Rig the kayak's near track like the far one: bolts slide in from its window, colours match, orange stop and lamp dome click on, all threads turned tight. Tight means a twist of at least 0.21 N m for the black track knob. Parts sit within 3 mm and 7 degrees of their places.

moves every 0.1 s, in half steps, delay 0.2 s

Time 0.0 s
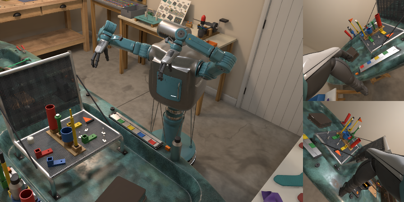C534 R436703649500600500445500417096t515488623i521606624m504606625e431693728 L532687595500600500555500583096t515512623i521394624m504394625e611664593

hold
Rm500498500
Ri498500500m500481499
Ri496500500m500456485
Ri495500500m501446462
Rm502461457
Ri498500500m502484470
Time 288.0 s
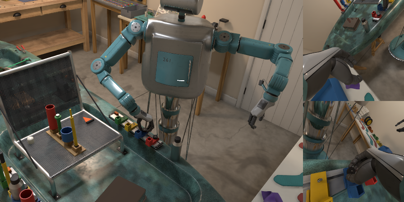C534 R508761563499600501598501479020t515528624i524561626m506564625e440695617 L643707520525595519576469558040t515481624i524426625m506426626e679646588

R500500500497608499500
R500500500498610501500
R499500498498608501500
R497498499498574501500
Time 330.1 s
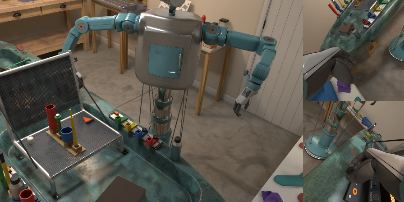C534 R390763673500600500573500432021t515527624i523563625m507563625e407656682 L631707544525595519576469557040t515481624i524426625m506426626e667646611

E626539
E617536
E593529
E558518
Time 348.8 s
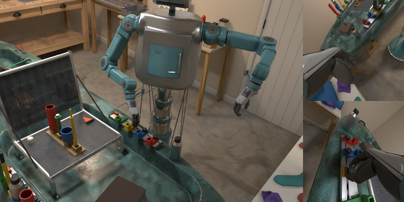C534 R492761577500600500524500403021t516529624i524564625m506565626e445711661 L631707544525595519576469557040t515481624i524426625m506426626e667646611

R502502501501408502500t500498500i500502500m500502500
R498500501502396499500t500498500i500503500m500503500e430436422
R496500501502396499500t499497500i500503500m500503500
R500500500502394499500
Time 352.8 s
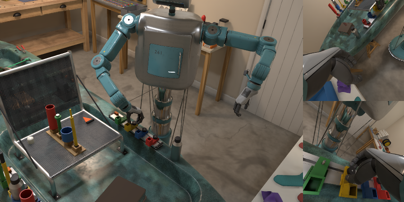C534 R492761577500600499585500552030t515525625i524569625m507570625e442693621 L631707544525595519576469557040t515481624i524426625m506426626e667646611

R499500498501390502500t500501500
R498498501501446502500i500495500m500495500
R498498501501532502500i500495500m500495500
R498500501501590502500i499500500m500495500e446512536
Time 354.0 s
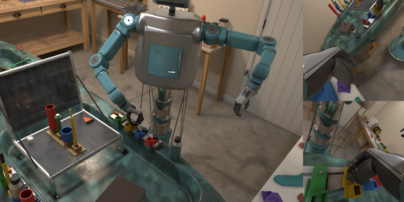C534 R492761577499600500600501496020t515528624i524562625m506565625e432696636 L631707544525595519576469557040t515481624i524426625m506426626e667645611

R498500499500606500500
R498500499498606501500e550558588
R498500499498608501500
R496498499500592500500t500510498m500492497
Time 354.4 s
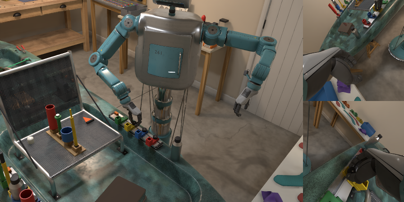C534 R493761577500600500575500434020t516529624i524562625m506565626e433701649 L631707544525595519576469557040t515481624i524426625m506426626e667646611

R494498500500550500500t501511497
Ri499493498m500491497
Rt500512497
Rt498511497
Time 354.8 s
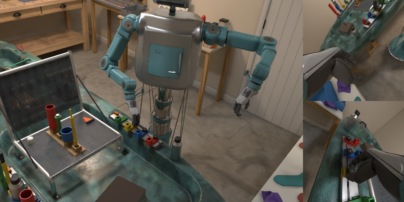C534 R493761577501600500524500403020t517529624i524563625m506565626e447712662 L631707544525595519576469557040t515481624i524426625m506426626e667645611

Rt499506498i499496499m500495498
R496500499501494502500t500501500i500499500m500499500
R498500499501470502500t500499500i500501500m500501500
R500500500501430502500t499499500i500501500m500502500
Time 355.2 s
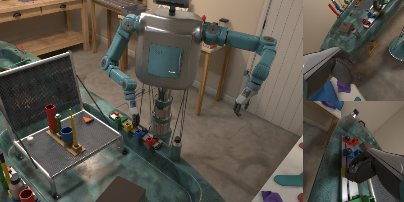C534 R493761577501600500524499403021t518528624i524563626m507565626e447711662 L631707544525595519576469557040t515481624i524426625m506426626e667645611

R501502502501402502500t499498500i499502500m500502500
R498502501501392502500t499497500i500503500m500503500
R496502501502390499500t500496500i500504500m500503500e462446411
R498500501502388499500t500498500
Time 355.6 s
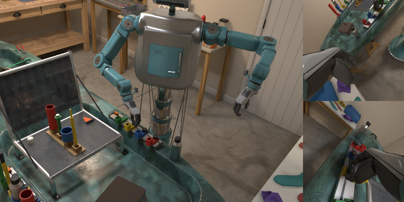C534 R492761577499600499569500428025t518526625i524566626m507567626e432701649 L630707544525595519576469557040t515481624i524426625m506426626e667645611

R500498500502388499500t499499500
R500498500502388499500t499500500
R502498499502388499500t498500500m500500499
R502498499502390499500
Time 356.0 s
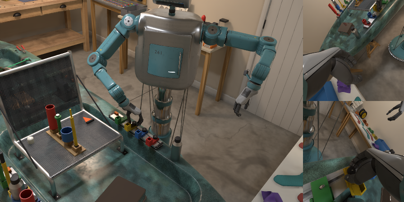C534 R492761577499600499600501490031t517524625i524569626m507570626e433695635 L631707544525595519576469557040t515481624i524426625m506426626e667646611

R500498500500390500500
R498498501500388500500
R500498500501388502500t499506500i499493500m500495500
R499498498501390502500t499501500
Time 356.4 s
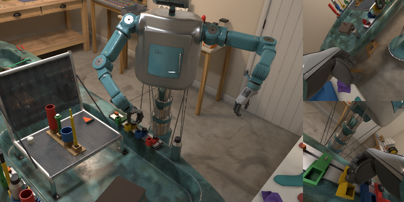C534 R492761577500600499576500565030t516524625i524569626m507570625e445692618 L631707544525595519576469557040t515481624i524426625m506426626e667646611

R499498498501432502500i500492499m500495500
R499498498501516502500i500492499m500495500
R498500501501582502500i500498499m500495500
R498500501502606499500t500503499i499498499m500499499e433516550
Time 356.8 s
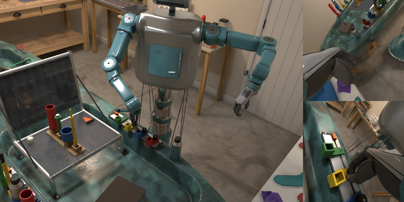C534 R493761577500600499518501598024t516524625i524563626m507564625e456689609 L631707544525595519576469557040t515481624i524426625m506426626e667646611

R499500498499610498500t500508498i499497499m500498498
R499500498500610500500t502513497i499495499m499495498
R499500498500610500500t502515497i499493498m499493497
R498500499499610498500m499492497
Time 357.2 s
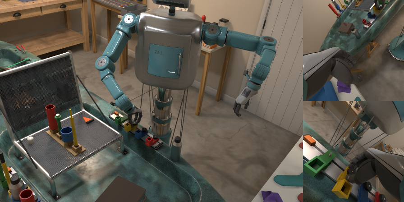C534 R492761577500600499575501566022t515525624i524561625m507564625e445692617 L631707544525595519576469557040t515481624i524426625m506426626e667646611

R498500499499610498500t502513497
R498500499498608499500t502512497i498492498
R498500501498606499500e484524583
R498500501500606500500e517544589
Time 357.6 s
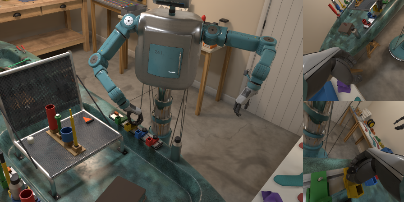C534 R492761577499600500598501480020t515528624i524561626m506564625e432697640 L631707544525595519576469557040t515481624i524426625m506426626e667646611

R498500499500610500500t501507498i499495498m500495498
R498500499498612501500t500501500i500499500m500499500
R496500499498578501500t500499500i500501500m500501500
R498500499499494502500t500499500i500502500m500502500
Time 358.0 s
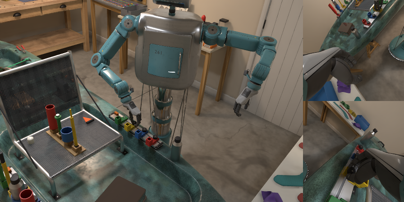C534 R493761577500600501563500422020t515527624i524561626m506564626e436704653 L631707544525595519576469557040t515481624i524426625m506426626e667646611

R500502500499422502500t500498500m500502500
R496502499500396500500t500498500i500502500m500503500e430438422
R496500501500394500500t500496500i500504500m500503500
R501500502500390500500t500497500
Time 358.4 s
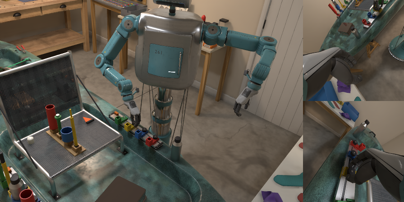C534 R493761577500600500558500419025t515525624i524564626m506566626e436705654 L631707544525595519576469557040t515481624i524426625m506426626e667646611

R500500500500388500500t500499500
R502500499502388499500t500501500i500504500
R502500499502388499500
R502498499500388500500i500502499
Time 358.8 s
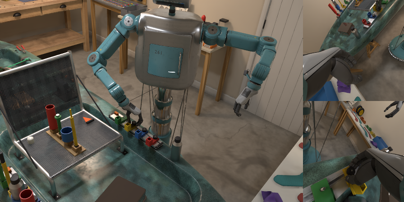C534 R492761577499600499599501484031t515522624i524567626m506569626e432696637 L631707544525595519576469557040t515481624i524426625m506426626e667646611

R502498501500388500500t500501500
R501500502501388502500
R499500498501388502500i500495500m501495499
R499498498501390502500t499500500i500496500m501494499
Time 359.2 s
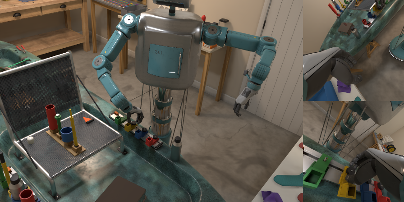C534 R492761577500600499579500562030t515524624i524570625m506570626e444692619 L631707544525595519576469557040t515481624i524426625m506426626e667646611

R499498498501416502500i499495500m500494500
R500500500501498502500i500495500m500495500
R500502500501572502500m500499500
R498502501500606500500t500504499i500499499m500499499e435518549
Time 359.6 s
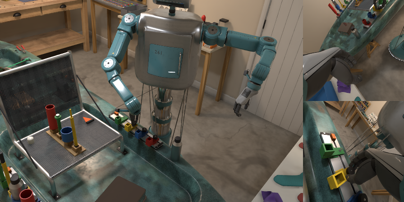C534 R492761577500600499516501599025t515525624i524566625m507564625e457688607 L631707544525595519576469557040t515481624i524426625m506426626e667646611

R500500500499610498500t501509498i499498499m500497498
R500500500499612498500t501513497i499496498m499494497
R500500500499612498500m499493497
R500500500499612498500i499495499
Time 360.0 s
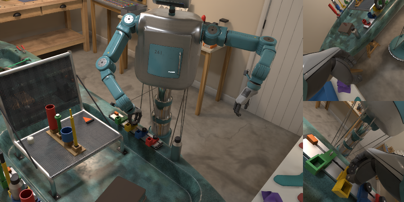C534 R492761577500600499572501569022t515526624i524563625m507564625e446692617 L630707544525595519576469557040t515481624i524426625m506426626e667645611

R499500498499610498500m500493498
R499500498499608498500
R500500500499606498500
R501498502499608498500e508540589
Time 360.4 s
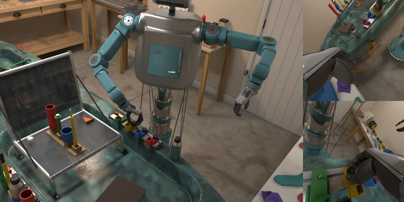C534 R492761577499600500599501485020t515528624i524563625m506563625e432697639 L631707544525595519576469557040t515481624i524426625m506426626e667646611

R502500499498610499500
R502500499498612501500
R499498498498602501500
R498498499498564501500
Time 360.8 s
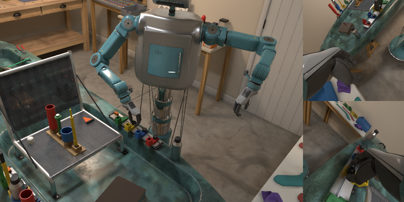C534 R492761577500600500558500419020t514527624i524563625m506563625e439707657 L630707544525595519576469557040t515481624i524426625m506426626e667646611

R498498501498524501500
hold
hold
R500498500500496500500t501506499i499497499m500496498
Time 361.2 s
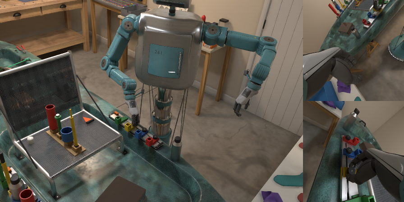C534 R492761577500600500523500403020t515527624i524563625m506563625e447712662 L631707544525595519576469557040t515481624i524426625m506426626e667646611

R502498499500484500500t500502500i500499500m500499500
R502500499500448500500t500499500i500501500m500501500
R502500499500412500500i500501500m500502500
R498500501500396500500t500499500i500502500m500502500e428438423
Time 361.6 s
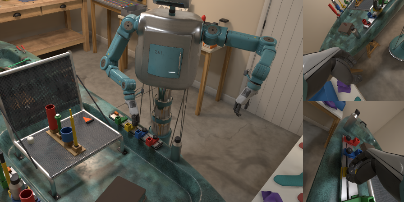C534 R492761577500600500533500406022t515526624i524563625m506563626e442709659 L631707544525595519576469557040t515481624i524426625m506426626e667646611

R498500501502392499500t499498500i500503500m500502500
R500500500502390499500t499498500m500502500
R500500500500390500500t500499500i500503500m500503500
R502498499499390498500m500503500
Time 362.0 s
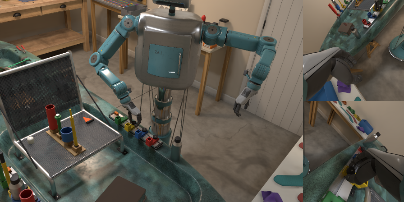C534 R492761577499600500589501454027t515524624i524566625m506566626e431697642 L631707544525595519576469557040t515481624i524426625m506426626e667646611

R502498499502390499500t500501500
R502498501502390501500i500501500
R501500502502390501500
R500500500502390501500
